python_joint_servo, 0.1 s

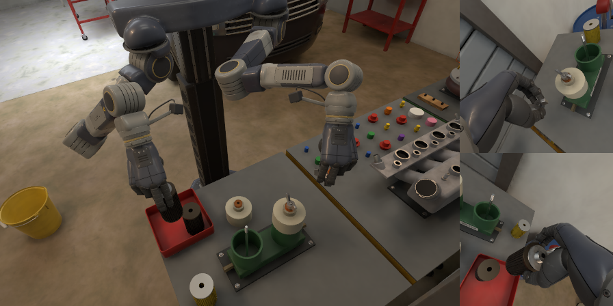R joints 72 65 -56 116 55 -98 31, 450 -331 1093, 1 1 -100, 99 -14 1, 50, tips 16 12 124, 23 78 125, 6 77 125, -10 42 56, -22 41 51. L joints -49 85 72 77 -48 -87 -59, 598 34 1089, 0 0 -100, -80 60 0, 11, tips 16 -32 124, 24 -58 125, 7 -59 125, -10 -43 56, -22 -41 51. Torso joints 623. Base. Camera 880 -346 1622, -63 29 -72, 47 88 -6
right.servo_j([1.248, 1.136, -0.983, 2.025, 0.956, -1.718, 0.539])
right.gripper.move(0.050)
right.move_thumb(0.016, 0.012, 0.124)
right.move_index(0.023, 0.078, 0.125)
right.move_middle(0.006, 0.077, 0.125)
right.move_ring(-0.010, 0.042, 0.056)
right.move_little(-0.022, 0.041, 0.051)
left.servo_j([-0.851, 1.487, 1.264, 1.339, -0.844, -1.524, -1.035])
left.gripper.move(0.011)
left.move_thumb(0.016, -0.032, 0.124)
left.move_index(0.024, -0.058, 0.125)
left.move_middle(0.007, -0.059, 0.125)
left.move_ring(-0.010, -0.043, 0.056)
left.move_little(-0.022, -0.041, 0.051)
torso.move(0.623)
base.move(0.000, 0.000, 0.000)

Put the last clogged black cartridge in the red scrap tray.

right.servo_j([1.384, 1.005, -1.087, 2.069, 0.873, -1.646, 0.462])
right.gripper.move(0.035)
right.move_thumb(0.017, 0.031, 0.122)
right.move_index(0.023, 0.071, 0.124)
right.move_middle(0.006, 0.066, 0.123)
right.move_ring(-0.011, 0.042, 0.057)
right.move_little(-0.021, 0.041, 0.052)
left.servo_j([-0.850, 1.487, 1.264, 1.338, -0.843, -1.523, -1.036])
left.gripper.move(0.000)
left.move_thumb(0.017, -0.042, 0.121)
left.move_index(0.023, -0.054, 0.123)
left.move_middle(0.006, -0.052, 0.122)
left.move_ring(-0.010, -0.042, 0.056)
